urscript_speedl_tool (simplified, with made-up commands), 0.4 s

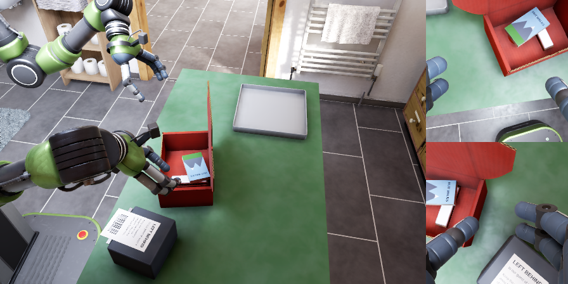R -98 536 445, 58 79 20, 38 -5 -92, 34, tips 0 -26 145, 12 25 147, -12 25 147. L -173 518 755, 53 82 -23, -40 0 -92, 95, tips 0 57 146, 12 -55 147, -12 -55 147. Base. Camera 737, 0 70 71, 100 0 0

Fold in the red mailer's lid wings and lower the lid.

right: speedl(in_tool([0.133, -0.021, 0.048, 0.30, -0.05, -0.27]), a=5)
right: rq_move(185)
right: set_thumb([0.000, 0.000, 0.000])
right: set_index([0.000, 0.000, 0.000])
right: set_middle([0.000, 0.000, 0.000])
left: speedl(in_tool([0.159, -0.043, 0.095, -0.17, -0.01, 0.23]), a=5)
left: rq_move(130)
left: set_thumb([0.000, -0.037, 0.000])
left: set_index([0.000, 0.037, 0.000])
left: set_middle([0.000, 0.039, 0.000])
set_base([0.000, 0.000, 0.000])
